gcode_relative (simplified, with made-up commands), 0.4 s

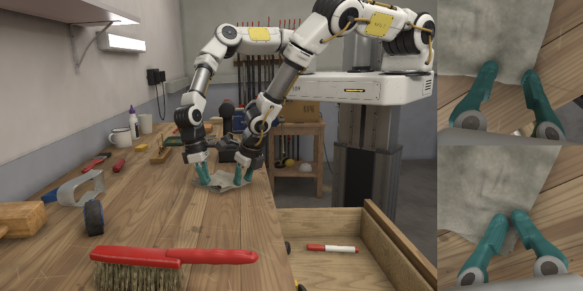R 512 -184 901, -12 17 -98, 82 57 0, 4. L 427 -111 899, 0 -34 -94, -100 0 0, 28. Camera 1056 519 1238, -63 -73 -25, -75 66 -5

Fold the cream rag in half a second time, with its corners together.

T1 G91 G1 X1.3 Y-15.5 Z0.2 A0.0 B0.0 C0.0 S7.1
T2 G91 G1 X-0.3 Y-0.2 Z0.1
